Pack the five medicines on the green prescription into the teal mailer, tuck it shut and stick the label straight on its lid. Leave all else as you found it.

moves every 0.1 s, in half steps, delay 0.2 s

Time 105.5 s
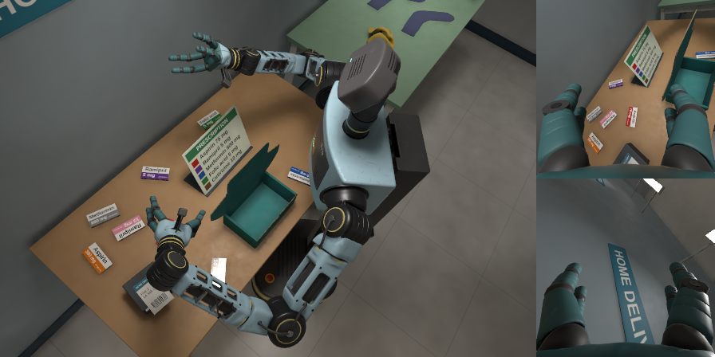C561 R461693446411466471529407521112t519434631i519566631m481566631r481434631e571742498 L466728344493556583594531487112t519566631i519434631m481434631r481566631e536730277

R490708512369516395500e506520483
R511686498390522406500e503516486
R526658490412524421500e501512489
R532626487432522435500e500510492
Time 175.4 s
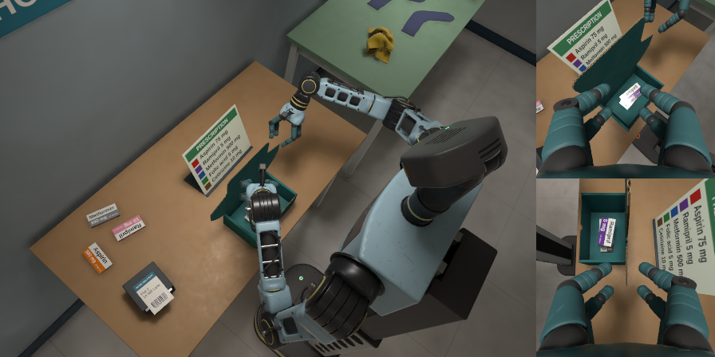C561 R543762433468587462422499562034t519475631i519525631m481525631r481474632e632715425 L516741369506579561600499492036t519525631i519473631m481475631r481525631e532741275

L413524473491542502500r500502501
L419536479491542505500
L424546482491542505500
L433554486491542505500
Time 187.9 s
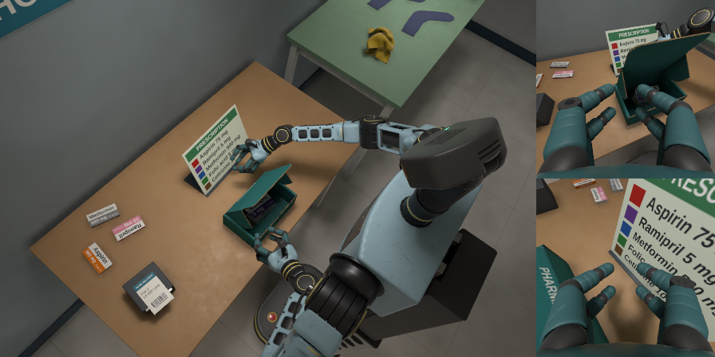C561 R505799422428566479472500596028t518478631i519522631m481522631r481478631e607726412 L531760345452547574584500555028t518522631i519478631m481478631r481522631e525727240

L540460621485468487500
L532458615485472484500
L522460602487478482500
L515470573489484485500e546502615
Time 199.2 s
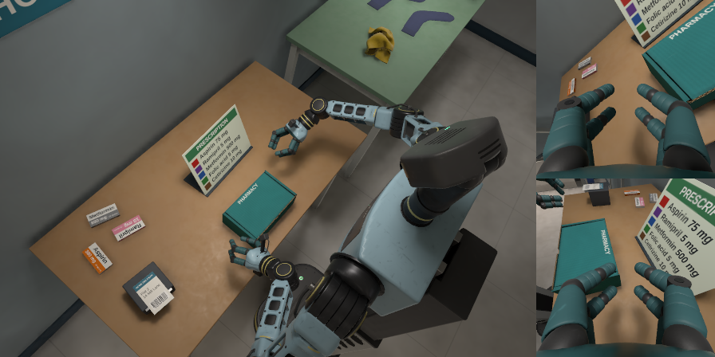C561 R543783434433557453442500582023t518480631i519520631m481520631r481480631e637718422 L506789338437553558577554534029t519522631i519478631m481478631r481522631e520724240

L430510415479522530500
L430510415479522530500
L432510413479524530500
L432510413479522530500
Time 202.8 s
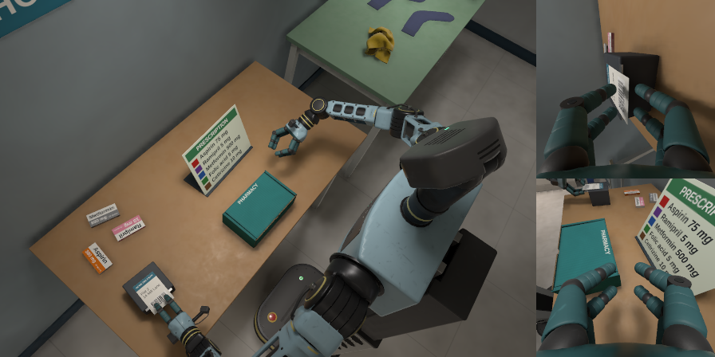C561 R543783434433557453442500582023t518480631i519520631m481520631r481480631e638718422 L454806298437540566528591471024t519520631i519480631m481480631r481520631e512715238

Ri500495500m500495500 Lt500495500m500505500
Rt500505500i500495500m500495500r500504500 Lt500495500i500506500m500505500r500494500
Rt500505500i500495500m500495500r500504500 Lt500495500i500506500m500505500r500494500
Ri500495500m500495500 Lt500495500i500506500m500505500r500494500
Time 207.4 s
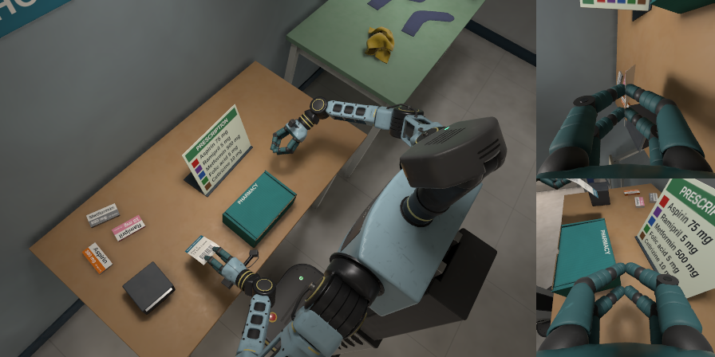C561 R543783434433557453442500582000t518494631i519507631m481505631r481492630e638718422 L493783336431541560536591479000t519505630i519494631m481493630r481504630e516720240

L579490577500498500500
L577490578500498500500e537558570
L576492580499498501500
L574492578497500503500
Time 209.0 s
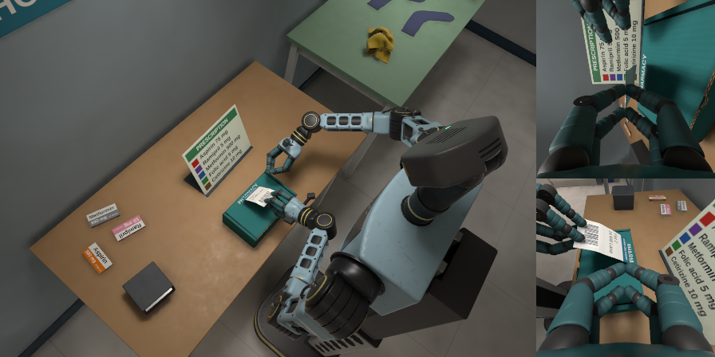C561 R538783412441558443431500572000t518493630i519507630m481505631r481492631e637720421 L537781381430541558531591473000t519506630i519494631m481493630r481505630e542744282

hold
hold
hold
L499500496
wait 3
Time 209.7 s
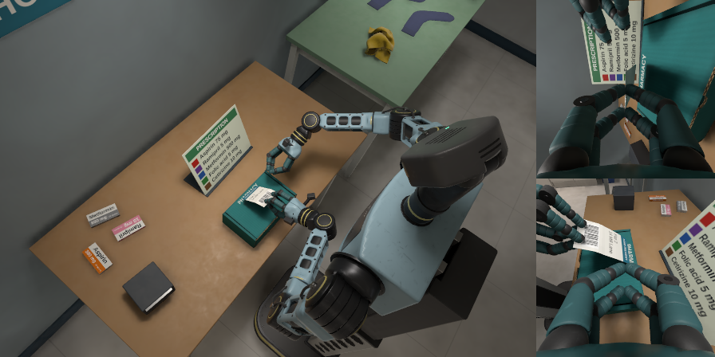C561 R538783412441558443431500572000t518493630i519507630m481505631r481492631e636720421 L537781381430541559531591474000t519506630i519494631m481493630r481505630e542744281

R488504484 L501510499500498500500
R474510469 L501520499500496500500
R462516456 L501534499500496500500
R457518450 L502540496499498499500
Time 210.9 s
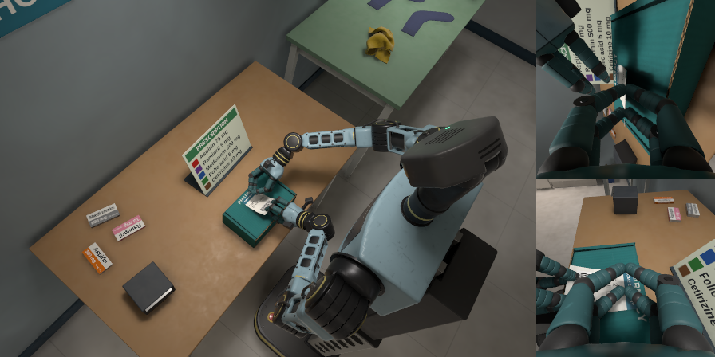C561 R522792393441557443430500572000t518493630i519506630m481505631r481492631e622728414 L539795379435556552544583465000t519506630i519494631m481493630r481505630e546744283

R505524493 L503502497
R503518494 L501500499497500497500
R502514496 Lr500487494
R500510497 L500500497
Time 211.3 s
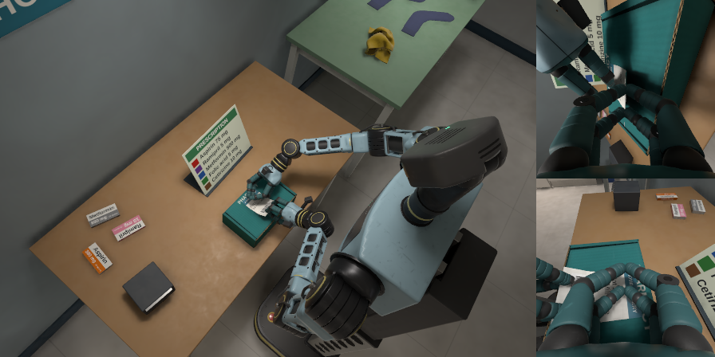C561 R522797391441557443430500572000t518493630i519506630m481505631r481492631e621730411 L539796379438561549548579461000t519506630i519494631m481493630r481505630e546744283

hold
R501508499
hold
Rm500498499
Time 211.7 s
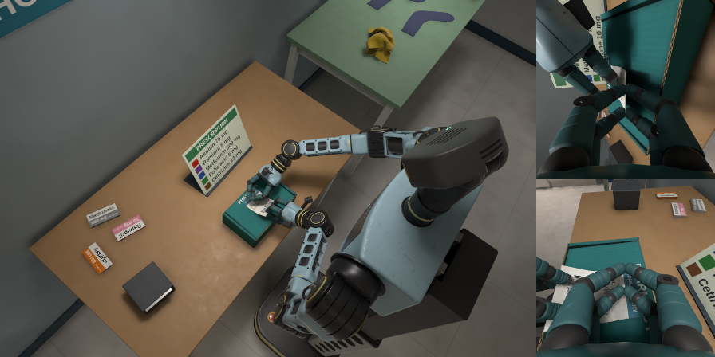C561 R522798391441557443431500572000t518493630i519506631m481504630r481491631e620730410 L539796379438561549548579462000t519506630i519494631m481493630r481505631e546744283

hold
Rr500503498 Lt500495498i500512494m500512494r500489495
R503508497 Lt500498499i500504498m500504498r500496498
L499498499t500501500i500499500m500499500r500501500
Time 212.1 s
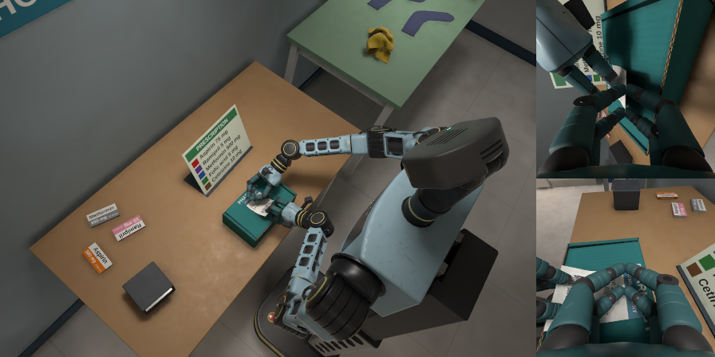C561 R522798391441557443431500572000t518493630i519506631m481504630r481491630e620730410 L539796379438561549548579462000t519506630i519494631m481493630r481505631e546744283

R503508497r500503499 Lt500503500i500497500m500497500r500503500
L499498499t500505500i500495500m500495500r500505500
L499498499t500515500i500485500m500486500r500517500
Lt500517500i500487500m500488500r500518499
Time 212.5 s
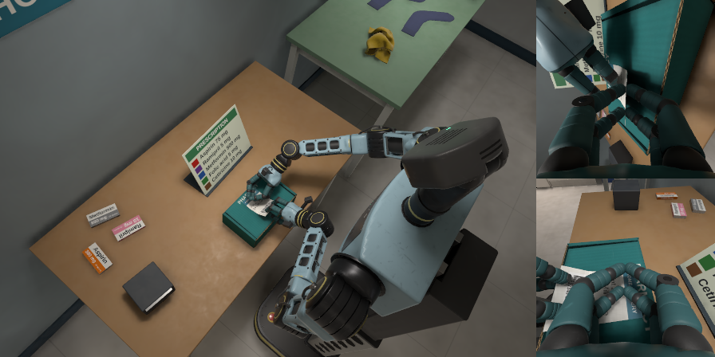C561 R521798391441557443431500572000t518493630i519506631m481504629r481491630e620730410 L539796379438561549548579462001t519508630i519491631m481491630r481508631e546744283

L500498500t499516500r500517499
Ri500497498 L501498499t499511500i500496500m500496500r500512499
L504496496t499505500i500502499m500501500r500503499
Lt500495500i500508498m500507499r500492499
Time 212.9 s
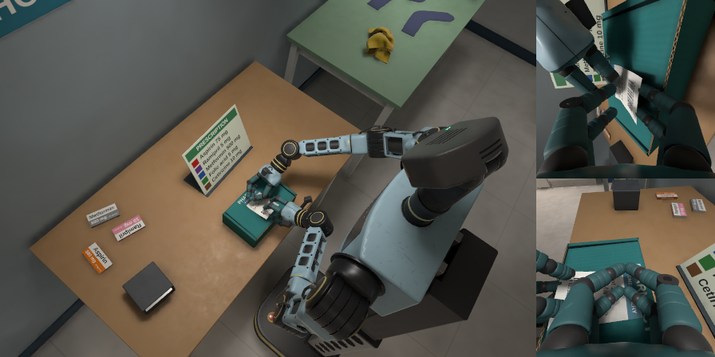C561 R521798391441557443431500572000t518493630i519506630m481503629r481491630e620730410 L538795380438561549548579462033t518528630i519479631m481479631r481526630e546744283

L507498493t500492500r500489499
Rm500499500 L507498493t501492499
L507498493i500503499m500503499
L507498493t500497500i500503500e494500500
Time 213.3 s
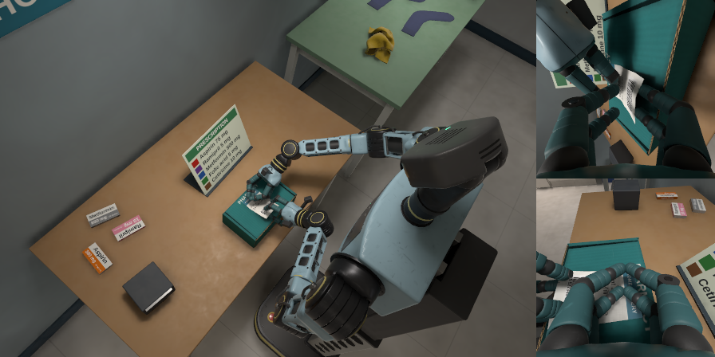C561 R521798391441557443431500572000t518493630i519506630m481503629r481491630e620730410 L539795379438561549548579462019t518521630i519486629m481485630r481518630e546744283

Lt500499500i500501500m500501500
L507498493i500500501m500499501r500501501
Rr500503499 L507498493r499500501
L509498492i500499501
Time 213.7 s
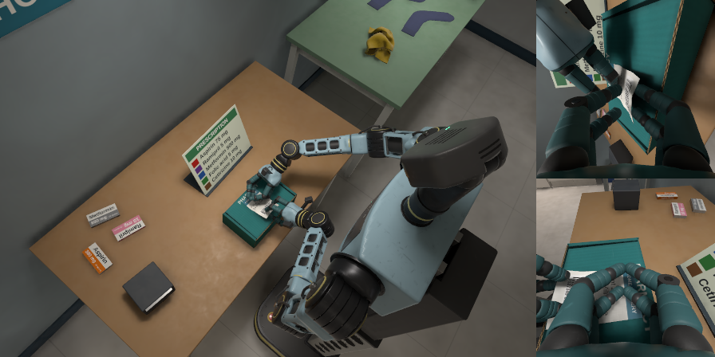C561 R521798391441557443431500572000t518493630i519506630m481503629r481490630e620730411 L539795379438561549548579462015t519519630i519487630m481486630r481516630e545744283

Ri500496499 L510498493
L510498493
L507498493t500502501i500492501m500494501r500504500
hold
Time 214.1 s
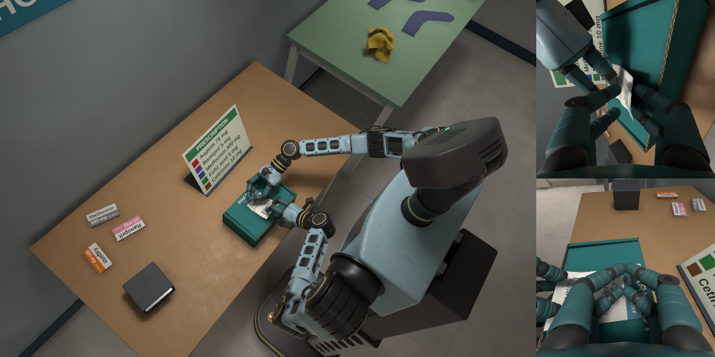C561 R522798391441557443431500572000t518493630i519506630m481503629r481490630e620730411 L541795378438561549548579462016t519519630i519487630m481485630r481517631e546744282

Lr500504500
Lm500497500
hold
hold
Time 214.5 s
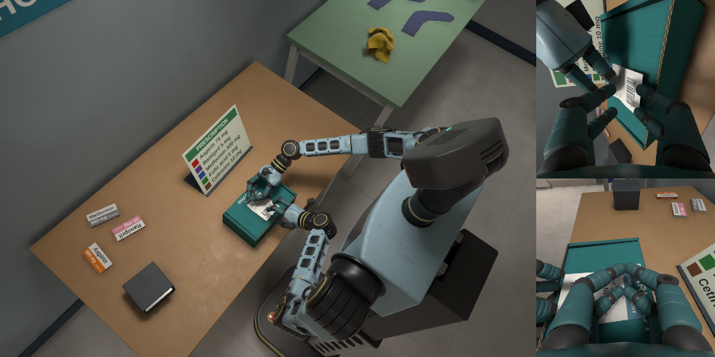C561 R522798391441557443431500572000t518493630i519506631m481503629r481490630e620730410 L541795377438561549548579462025t519521631i519479631m481480631r481521631e546744282

hold
L500500500
Rm500500499 L499500501
Rr500502499
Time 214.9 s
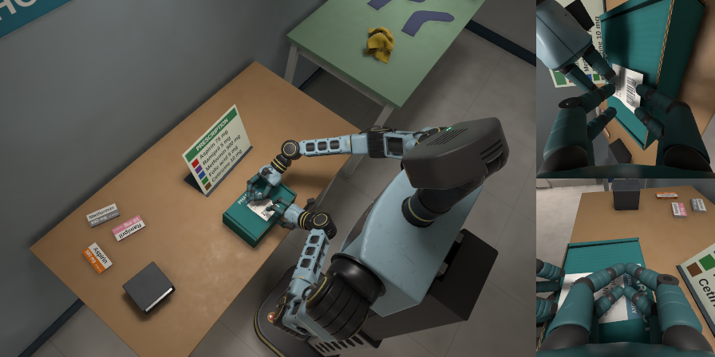C561 R522798391441557443431500572000t518493630i519506631m481503629r481490630e620730410 L541795377438561549548579462026t519521631i519479631m481479631r481521631e546744282

hold
hold
Rm500499500 L503500497
L506500495
L509500492
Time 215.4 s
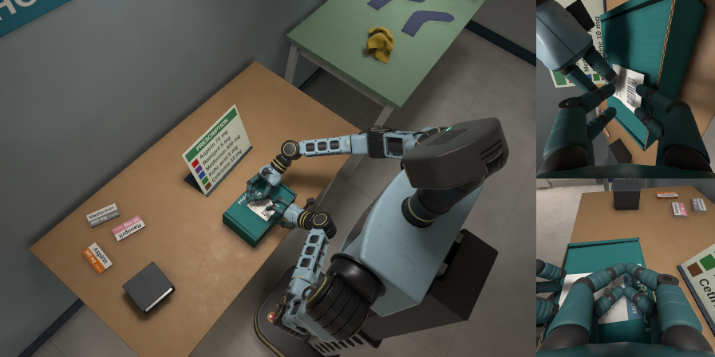C561 R522798391441557443431500572000t518493630i519506631m481504628r481491629e620730410 L541795378438561549548579462026t519521631i519479631m481479631r481521631e546744282

L510500488
L518498478
L523496466
R501496499 L515486448
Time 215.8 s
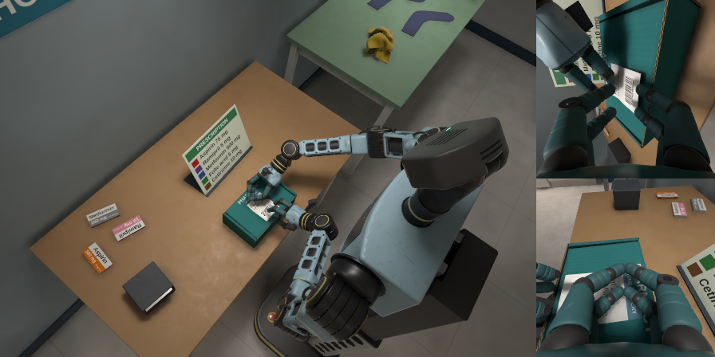C561 R522798391441557443431500572000t518493630i519506631m481504629r481490629e620730410 L543795376438562549548579461026t519521631i519479631m481479631r481521631e546744281

R507484496e511490515 L502474434
R529480476e539488519 L483454428
R552484456r500503499e559490517 L469438431503498497500
R553498454t500499501i500502501m500503502r500498502 L457438439512492492500
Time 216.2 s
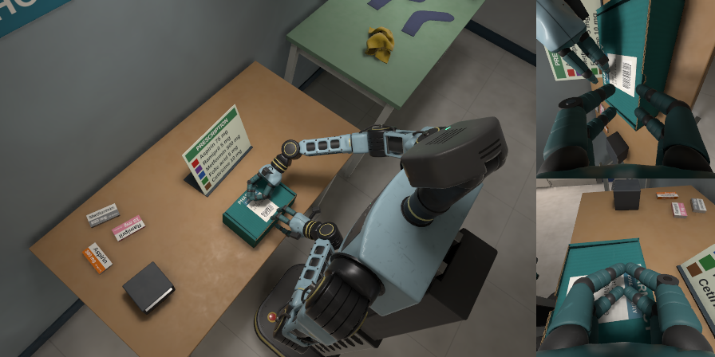C561 R523796390441558443431500572000t518493630i519506631m481504629r481490630e623729412 L544791366439562549548579461026t519521631i519479631m481479631r481521631e544744271

R532508470 L450448445520484487500
R513516485r500499501 L447462457525480483500
R503518494i500499500m500501501r500502500 L445472464528478480500
R501514499t500501500r500503500 L449476468528478480500
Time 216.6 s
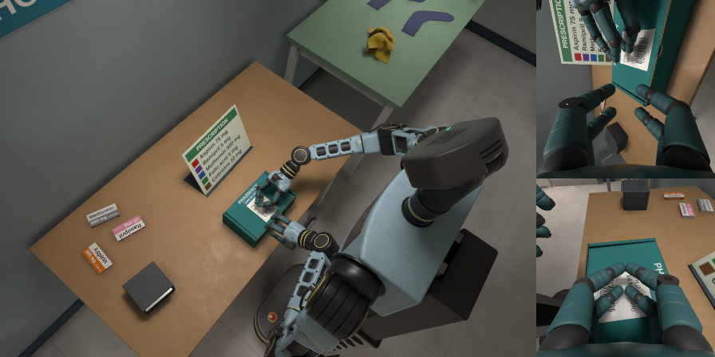C561 R530797384441558443431500572000t518492631i519508631m481507631r481489631e629729413 L536781356440562551557578473026t519521631i519479631m481479631r481521631e538740258

Rt500502500i500498500m500499500r500503500 L451478467529478481500e470472452
Rt500499500i500501500m500502501r500503500 L453478467529478481500
R501504499t500499500i500500499 L453478467529478479500
R501496499t500503498i500494497m500496498r500505498 L452478468529480479500
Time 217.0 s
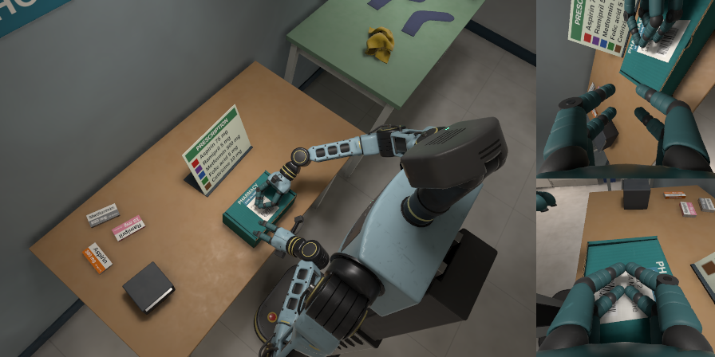C561 R530798384441557443431500572000t518493631i519508632m481506631r481491631e629729412 L527777350441560554569573494026t519521631i519479631m481479631r481521631e533736249

R504486496t500505498i500492497m500494497r500506497 L453478470528480480500
R525482480 L460482471525482483500
R544484462t500503499i500496498m500496498r500503498 L467484476520484487500
R546498464 L481488482513490491500
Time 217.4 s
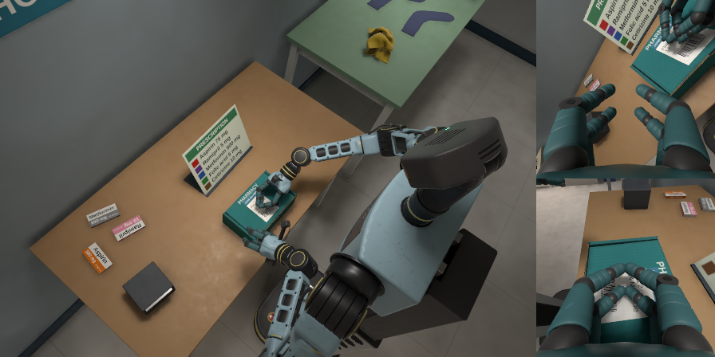C561 R531796383441558443431500572000t518493631i519506631m481506630r481493630e631729413 L518774345442558557577562515026t519521631i519479631m481479631r481521631e529729241

R529510476
R513516491m500497499
R503518497t500502499
R501512499i500496499
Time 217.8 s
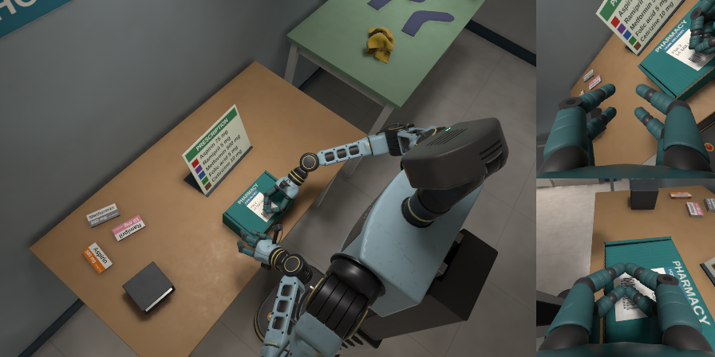C561 R537797379441558443431500572000t518493631i519506630m481505630r481492630e636728413 L516772343442557558579558522026t519521631i519479631m481479631r481521631e527727239

R500506497
hold
hold
Rr500503499
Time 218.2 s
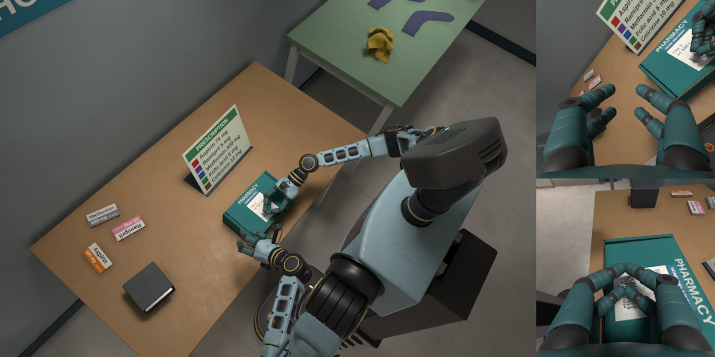C561 R537798379441558443431500572000t518493631i519506631m481505630r481492630e636729412 L516772343442557558579558522026t519521631i519479631m481479631r481521631e527727239

Ri500497498
hold
R503502497t500502499m500498499 Lt500506500i500494500m500494500r500506500
R503484497t500495500i500504500m500505501r500496500 Lt500512500i500488500m500488500r500512500
R504462502t500482501i500518501m500519502r500483501
R513440518t500474501i500527501m500527501r500475501 Lt500507500
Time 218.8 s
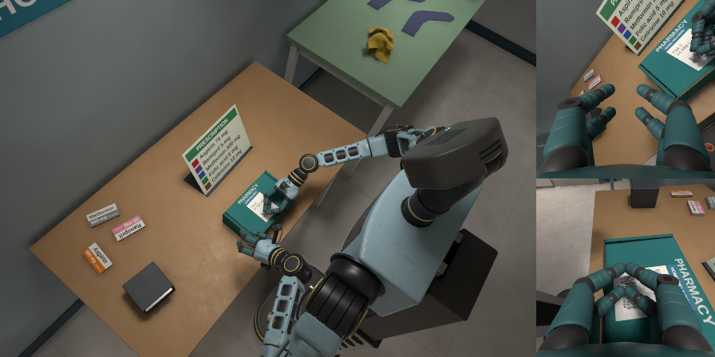C561 R537798379441558443431500572000t518492631i519507630m481506630r481492630e636729412 L516772343442557558579558522035t519526631i519475631m481475631r481525631e527727239

R529432538t500478500m500524500
R547436560r500486500e548448538
R559440573t500496499
R564444585m500502500
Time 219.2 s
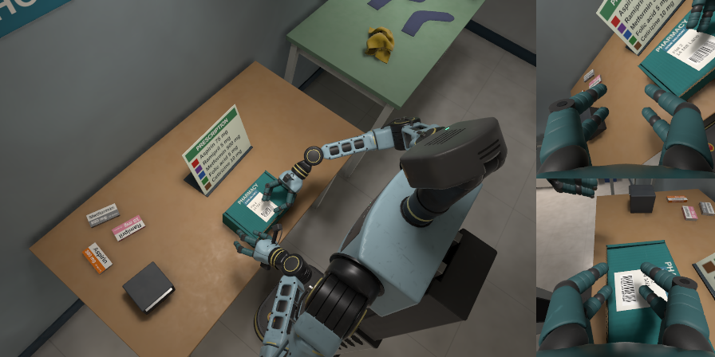C561 R542786386441558444431500572049t518466631i519532631m481532631r481468632e642722418 L516772343442557558579558522049t519533631i519467631m481468631r481532631e527727239

R566446586t500501500r500499500
R564448585
R563448581
R556454573
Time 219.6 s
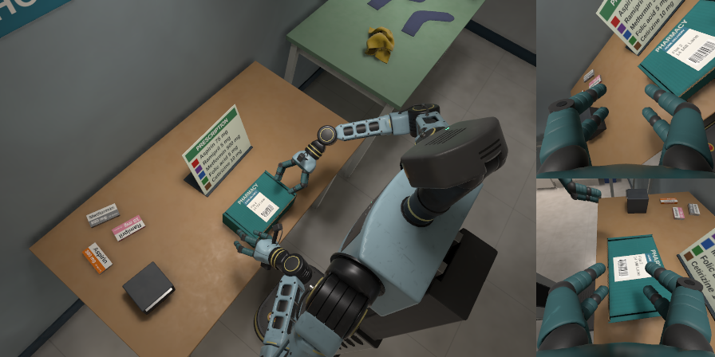C561 R552777400441558444431500572050t518467631i519533631m481533631r481467631e652711422 L516772343442557558579558522049t519533631i519467631m481467631r481532631e527727239

R548460562
R531474540
hold
R504496504
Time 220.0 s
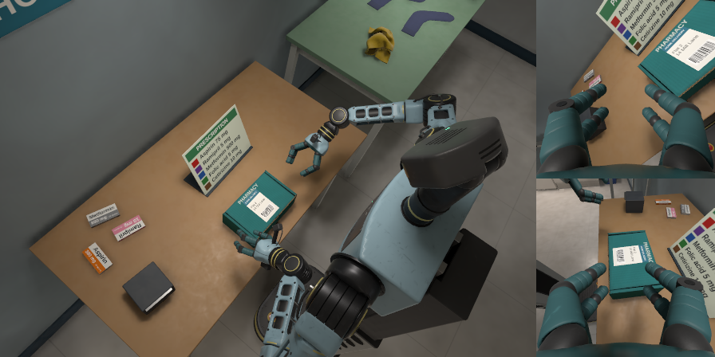C561 R561770411441558443431500572050t518467631i519533631m481533631r481467631e658703424 L516772343442557558579558522049t519533631i519467631m481467631r481533631e527727239

hold
hold
hold
hold
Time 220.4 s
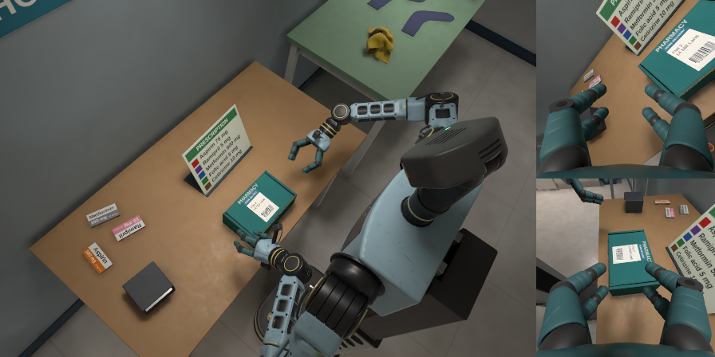C561 R561770412441558443431500572050t518467631i519533631m481533631r481467631e658703424 L516772343442557558579558522049t519533631i519467631m481467631r481533631e527727239

hold
L502500496
hold
hold
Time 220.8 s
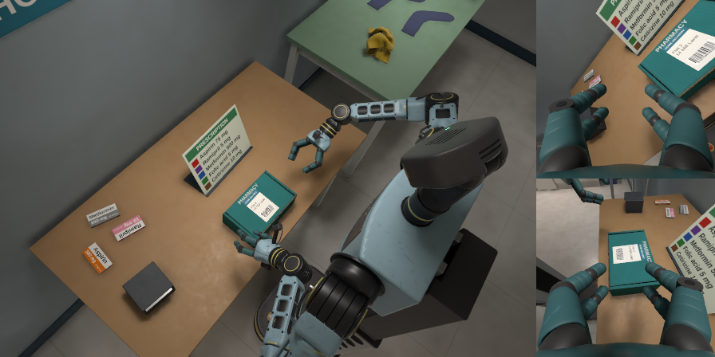C561 R561770412441558443431500572050t518467631i519533631m481533631r481467631e658703424 L516772343442557558579558522049t519533631i519467631m481467631r481533631e527727239

hold
hold
hold
hold
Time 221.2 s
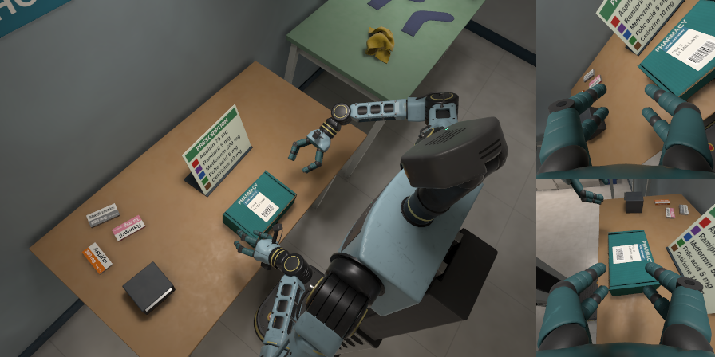C561 R561770412441558443430500572050t518467631i519533631m481533631r481467631e658703424 L516772343442557558579558522049t519533631i519467631m481467631r481533631e527727239

done
